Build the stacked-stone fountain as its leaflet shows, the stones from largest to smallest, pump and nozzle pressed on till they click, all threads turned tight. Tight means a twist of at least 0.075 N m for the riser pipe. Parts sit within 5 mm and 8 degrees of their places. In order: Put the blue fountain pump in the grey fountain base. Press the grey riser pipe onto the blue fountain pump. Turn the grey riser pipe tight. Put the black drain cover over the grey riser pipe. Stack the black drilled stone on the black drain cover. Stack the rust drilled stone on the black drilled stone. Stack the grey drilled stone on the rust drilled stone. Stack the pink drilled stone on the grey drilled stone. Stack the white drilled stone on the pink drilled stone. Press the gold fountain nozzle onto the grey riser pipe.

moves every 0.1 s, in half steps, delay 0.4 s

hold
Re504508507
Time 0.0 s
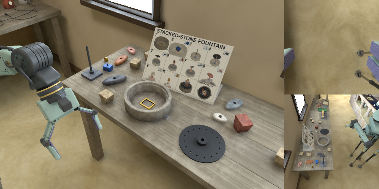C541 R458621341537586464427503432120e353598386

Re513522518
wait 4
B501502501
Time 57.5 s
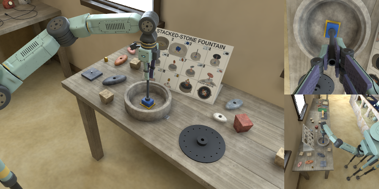C541 R507645451500600500550500587009e419599462

R500500500500608500500
R500500500500606500500
R500500500500606500500
R500500500500606500500
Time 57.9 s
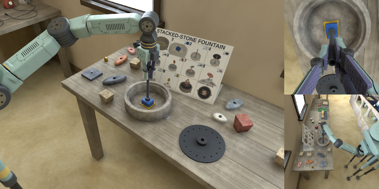C541 R507645451500600500585500553009e419601463

R500500500500608500500
R501500501500608500500
R500500500499608501500
R500500500499608501500
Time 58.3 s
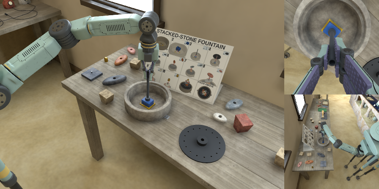C541 R507645451500600501597500475009e419603464

R500500500500608500500
R500500500500608500500
R500500500500610500500
R500500500500606500500
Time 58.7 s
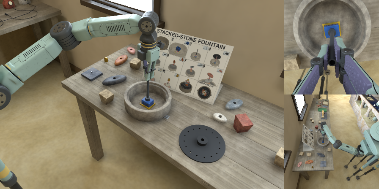C541 R507645451500600500549500413009e420605464

R500500500500592500500
R500502500500572500500
R500502500500542500500
hold
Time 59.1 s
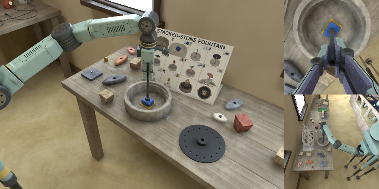C541 R507645451500600500471500404009e420607465

hold
hold
R500500500500516500500
R500500500500530500500
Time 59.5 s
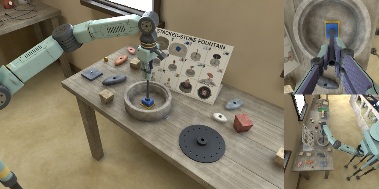C541 R507645451500600500433501425009e421608465

R500500500500534500500
R500500500500532500500
R500500500501522501500
hold
